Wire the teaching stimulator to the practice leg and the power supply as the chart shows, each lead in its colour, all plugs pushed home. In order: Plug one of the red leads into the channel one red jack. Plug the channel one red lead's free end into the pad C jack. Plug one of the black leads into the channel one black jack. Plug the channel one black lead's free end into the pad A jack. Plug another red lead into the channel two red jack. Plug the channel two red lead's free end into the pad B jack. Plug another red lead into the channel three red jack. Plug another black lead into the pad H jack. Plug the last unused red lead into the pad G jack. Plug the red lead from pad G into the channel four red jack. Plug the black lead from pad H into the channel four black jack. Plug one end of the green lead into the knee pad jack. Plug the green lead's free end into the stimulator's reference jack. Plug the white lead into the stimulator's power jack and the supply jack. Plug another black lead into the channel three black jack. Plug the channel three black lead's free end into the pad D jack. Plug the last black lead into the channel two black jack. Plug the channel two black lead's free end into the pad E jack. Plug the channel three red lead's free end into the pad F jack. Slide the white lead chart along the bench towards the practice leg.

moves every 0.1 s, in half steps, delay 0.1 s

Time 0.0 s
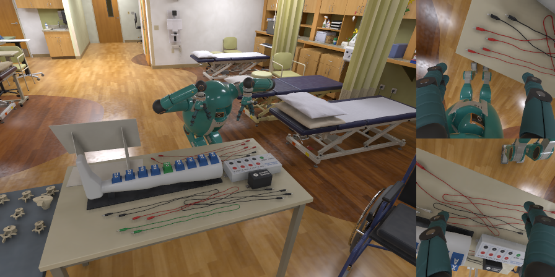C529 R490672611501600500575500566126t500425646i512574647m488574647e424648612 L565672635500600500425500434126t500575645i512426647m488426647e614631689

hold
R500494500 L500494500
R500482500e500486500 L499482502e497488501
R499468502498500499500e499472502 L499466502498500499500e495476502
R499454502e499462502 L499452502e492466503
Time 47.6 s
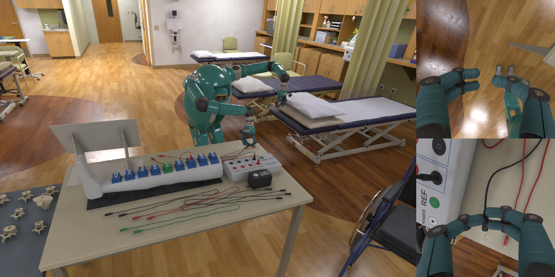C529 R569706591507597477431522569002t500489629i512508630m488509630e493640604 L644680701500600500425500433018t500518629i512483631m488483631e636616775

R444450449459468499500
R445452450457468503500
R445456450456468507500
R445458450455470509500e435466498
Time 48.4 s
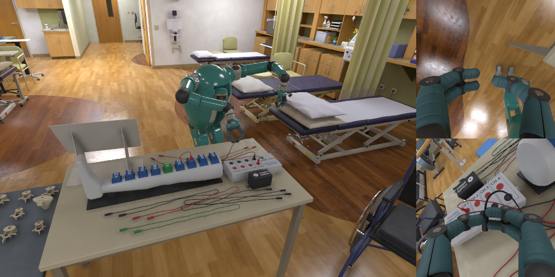C529 R546686567524564427409541506002t500489629i512508630m488509630e463625600 L644680701500600500425500433018t500518629i512483631m488483631e636616775

R445462446450480515500
R443464445451484518500
R442464442450486520500
R440464439450488520500
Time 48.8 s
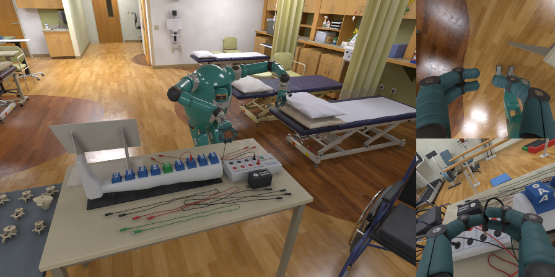C529 R533677555529537412406526480002t500489629i512508630m488509630e450623602 L644680701500600500425500433018t500518629i512483631m488483631e636616775

R433466434453492519500
R430470430455494518500
R432482431460496517500
R435496434466498513500
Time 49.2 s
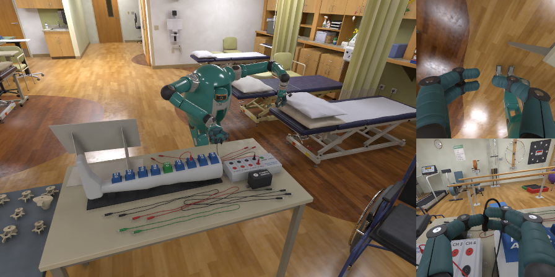C529 R519669540532509406405503469002t500489629i512508630m488509630e440622605 L644680701500600500425500433018t500518629i512483631m488483631e636616775

R453516453479500508500
R471532472
R488524488
hold
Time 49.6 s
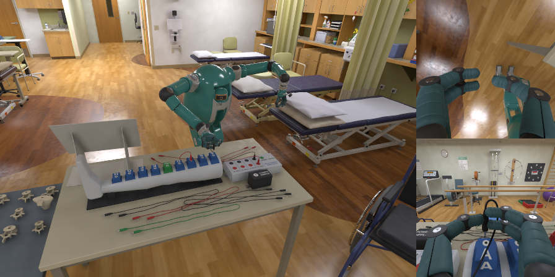C529 R510673531532499405405494468002t500489629i512508630m488509630e437626606 L644680701500600500425500433018t500518629i512483631m488483631e636616775

hold
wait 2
R503504499498500499500
R503510499
R501514498497500501500e511504494
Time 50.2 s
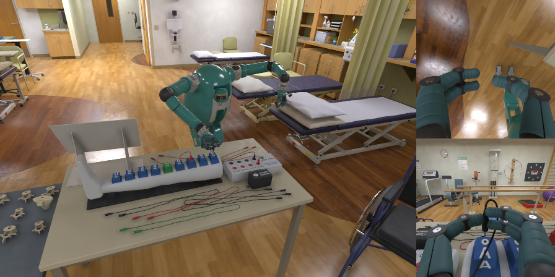C529 R510673531532498405405494468002t500489629i512508630m488509630e438627606 L644680701500600500425500433018t500518629i512483631m488483631e636616775

R499512497
R502512496
R501512498
R501514498
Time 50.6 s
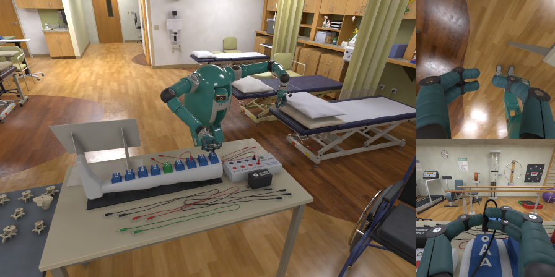C529 R510677530532497405405494468002t500489629i512508630m488509630e440628605 L644680701500600500425500433018t500518629i512483631m488483631e636616775

R502510496
R502506496
R501508498
R501512498
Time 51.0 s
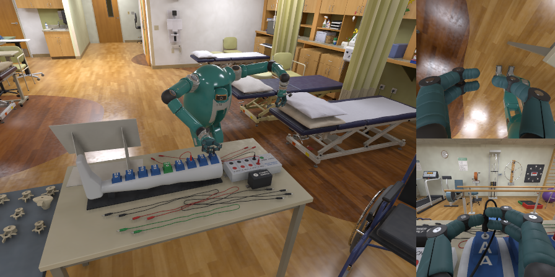C529 R511678530532497405405494469002t500489629i512508630m488509630e440629605 L644680701500600500425500433018t500518629i512483631m488483631e636616775

R500514500
hold
hold
hold
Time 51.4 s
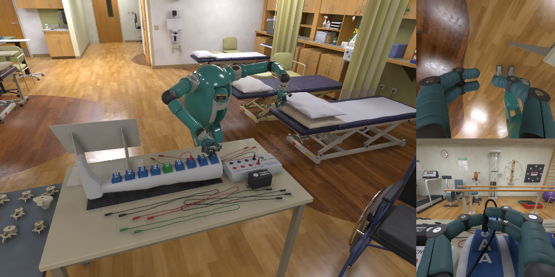C529 R510680530532497405405494468002t500489629i512508630m488509630e441630605 L644681701500600500425500433018t500518629i512483631m488483631e636616775

R501506498
R501512498
R500518500
R500526500
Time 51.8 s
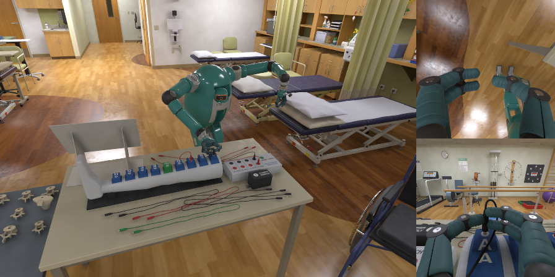C529 R510680530532496405405494468002t500489629i512508630m488509630e441630605 L644680701500600500425500433018t500518629i512483631m488483631e636616775

R500530500
R500532500
R501532498
hold
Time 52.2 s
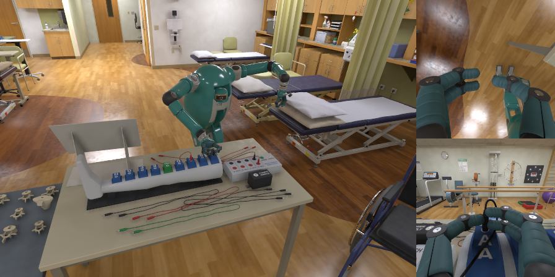C529 R510682530532495405405494469002t500489629i512508630m488509630e442632604 L644681701500600500425500433018t500518629i512483631m488483631e636616775

hold
hold
hold
R502512496502500501500t500515489i500488492m500486492
R501518498t500507495i500496496m500495496
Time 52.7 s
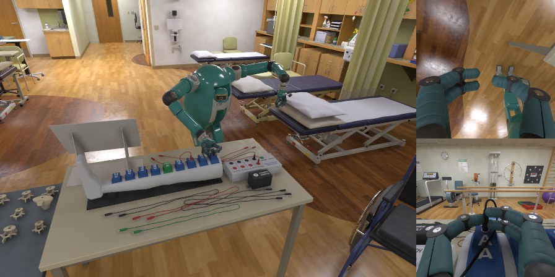C529 R510682530532495405405494469002t500489629i512508630m488509630e442632604 L644681701500600500425500433018t500518629i512483631m488483631e636616775

R501516498t500496500i500506500m500505500
R501512503504498502500t500492502i500509501m500508501
R497502521t500492502i500509501m500508501
R497494547503500499500i500508501m500506501
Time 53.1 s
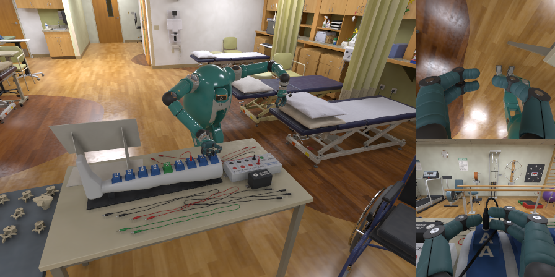C529 R511683531532497405405493468013t500484629i512514630m488515631e442632604 L644681701500600500425500433018t500518629i512483631m488483631e636616775

R514490574511500496500t500499500i500503500m500504500
R538492589522500490500i500500501
R557500588532502486500i500499500m500500499
R571512583540504485500i500499500m500498500
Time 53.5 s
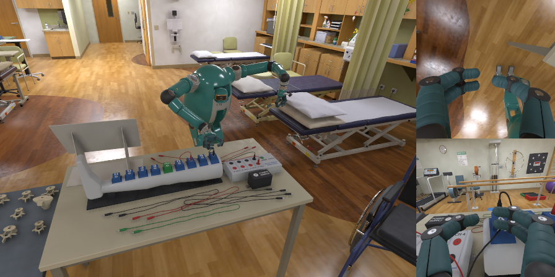C529 R515681547532507405405502468020t500482630i512518631m488520631e439629605 L644680701500600500425500433018t500518629i512483631m488483631e636616775

R575518579547506483500m500498500e546502485
R574520576549508482500e553500484
R571520572549512482500e559502484
R569524567548514484500
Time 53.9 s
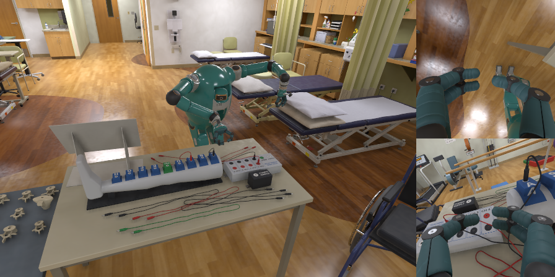C529 R533686567529538412406527481019t500482630i512518631m488518631e451630602 L644680701500600500425500433018t500518629i512483631m488483631e636616775

R566524564550516485500
R564526563552518486500
R564524563552522486500
R564524563551526487500
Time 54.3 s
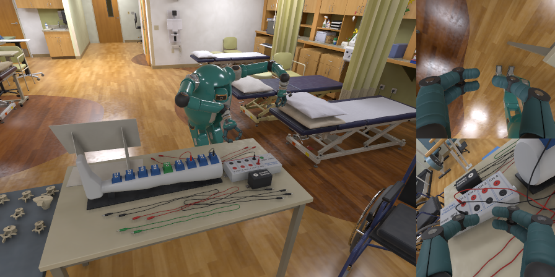C529 R546691579525563426408539503019t500482630i512518631m488518631e461631600 L644680701500600500425500433018t500518629i512483631m488483631e636616775

R563526560550526491500
R563528560549528493500
R565530561548530495500
R566530564547530497500
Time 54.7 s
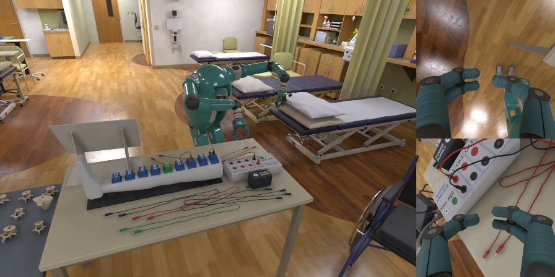C529 R559697594516585450415538537019t500482630i512518631m488518631e477636600 L644680701500600500425500433018t500518629i512483631m488483631e636616775

R568532565544532500500
R568534565543532501500
R569538567540532504500
R571544568537530505500
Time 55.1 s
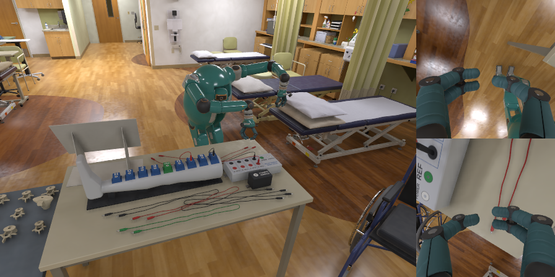C529 R574704609507597478428520566019t500482630i512518631m488518631e495643605 L644680701500600500425500433018t500518629i512483631m488483631e636616775

R569548567533526505500
R559554559525522507500
R541554542515514505500
R521548522506506501500
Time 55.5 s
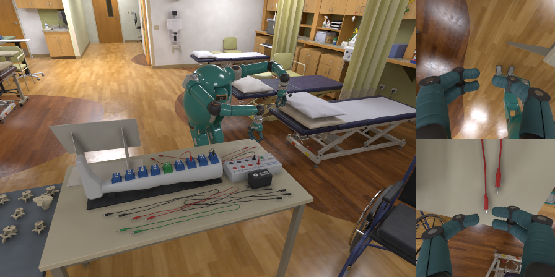C529 R588717624499600500442499581019t500482630i512518631m488518631e514652618 L644680701500600500425500433018t500518629i512483631m488483631e636616775

R507528510503502499500
hold
hold
hold
R490520489498500499500
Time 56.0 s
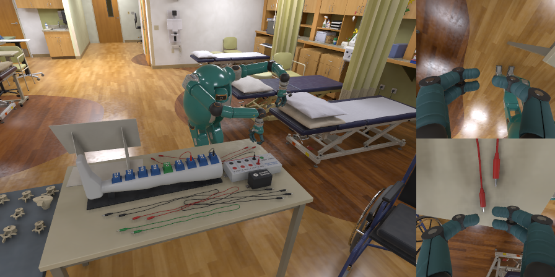C529 R589720625499600502443498582019t500482630i512518631m488518631e515654619 L644680701500600500425500433018t500518629i512483631m488483631e636616775

R480536480
R475538478498500499500
R478530480
R484524486498500499500
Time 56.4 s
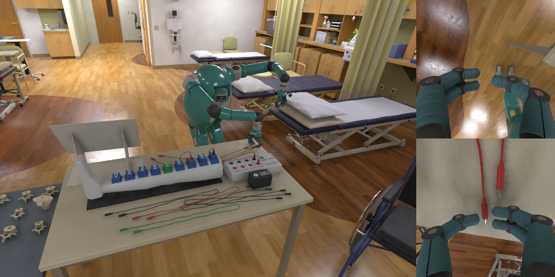C529 R586726622500600501443499582019t500482630i512518631m488518631e512657618 L644680701500600500425500433018t500518629i512483631m488483631e636616775

R493516495
hold
R499506502
hold
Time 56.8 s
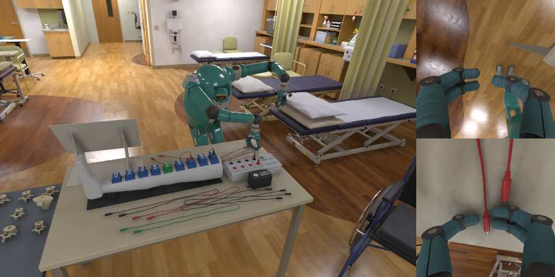C529 R584729620500600500443501582019t500482629i512517630m488518631e510659617 L644680701500600500425500433018t500518629i512483631m488483631e636616775

hold
Rt500504500i500495500m500495500
R500504500
R500502500m500495500
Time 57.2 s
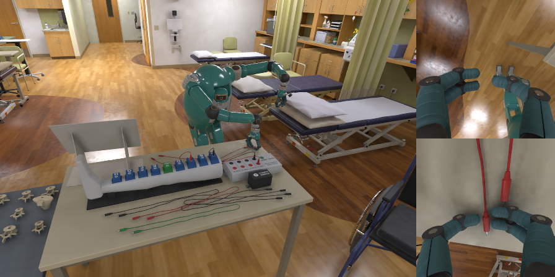C529 R584729620500600500443501582014t500484629i512515630m488515630e510659617 L644681701500600500425500433018t500518629i512483631m488483631e636616775

Rt500503501i500496501m500496501
Ri500496501m500496501
Rt500503500i500495500m500495500
Rt500498500i500495500m500501500
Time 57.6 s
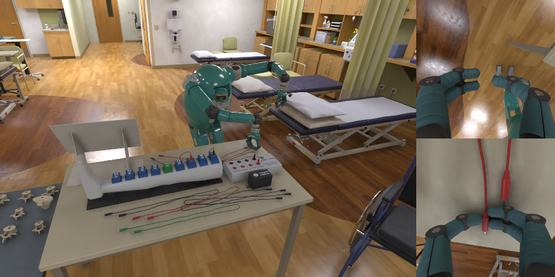C529 R584729620500600500443501582007t500487630i512510631m488511631e510659617 L644680701500600500425500433018t500518629i512483631m488483631e636616775

R500502500t500502498i500498498m500497498
Rt500510494i500493495m500491495
Rt500517489i500488492m500486492
R499500502t500518488i500487492m500485491
